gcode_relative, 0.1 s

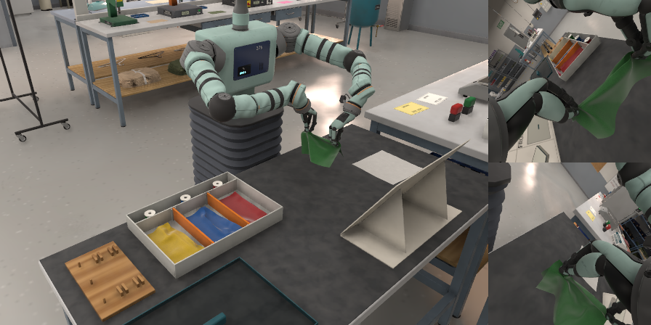R 357 48 173, 0 0 -100, 2 100 0, 0, tips 12 41 104, 19 38 104, 4 45 107. L 496 44 173, 0 0 -100, 2 100 0, 0, tips 13 -34 104, 17 -44 104, 3 -40 105. Base. Camera 1298 -1072 856, -66 56 -50, 65 76 0

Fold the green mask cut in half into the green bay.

T1 G91 G1 X-0.4 Y-4.1 Z3.6
T2 G91 G1 X0.0 Y-4.0 Z3.1 A-0.3 B0.0 C0.3 S0.0
